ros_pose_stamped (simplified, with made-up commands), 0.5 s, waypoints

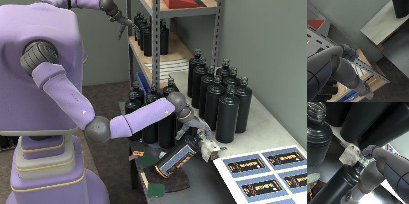R 609 -410 183, -11 0 -99, 99 1 -11, 83, tips 17 -20 100, 26 101 101, 7 101 101. L 490 303 334, 0 1 -100, -100 0 0, 83, tips 17 11 104, 26 -92 107, 7 -92 107. Camera 207 -1430 1029, 20 82 -53, 97 -24 0
right_pose: {position: {x: 0.6094, y: -0.4101, z: 0.1828}, orientation: {x: -0.704, y: -0.708, z: 0.038, w: 0.040}}
right_gripper: {position: 0.0826}
right_thumb: {thumb_x: 0.0167, thumb_y: -0.0196, thumb_z: 0.0999}
right_index: {index_x: 0.0263, index_y: 0.1013, index_z: 0.1013}
right_middle: {middle_x: 0.0072, middle_y: 0.1013, middle_z: 0.1013}
left_pose: {position: {x: 0.4901, y: 0.3030, z: 0.3335}, orientation: {x: -0.708, y: 0.707, z: 0.001, w: 0.004}}
left_gripper: {position: 0.0826}
left_thumb: {thumb_x: 0.0168, thumb_y: 0.0108, thumb_z: 0.1042}
left_index: {index_x: 0.0263, index_y: -0.0918, index_z: 0.1065}
left_middle: {middle_x: 0.0072, middle_y: -0.0918, middle_z: 0.1065}

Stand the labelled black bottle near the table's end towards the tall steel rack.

right_pose: {position: {x: 0.6051, y: -0.4102, z: 0.1875}, orientation: {x: -0.703, y: -0.707, z: 0.050, w: 0.054}}
right_thumb: {thumb_x: 0.0167, thumb_y: -0.0155, thumb_z: 0.1019}
right_index: {index_x: 0.0263, index_y: 0.0954, index_z: 0.1043}
right_middle: {middle_x: 0.0072, middle_y: 0.1004, middle_z: 0.1013}
left_pose: {position: {x: 0.4899, y: 0.3030, z: 0.3337}, orientation: {x: -0.707, y: 0.707, z: 0.001, w: 0.004}}
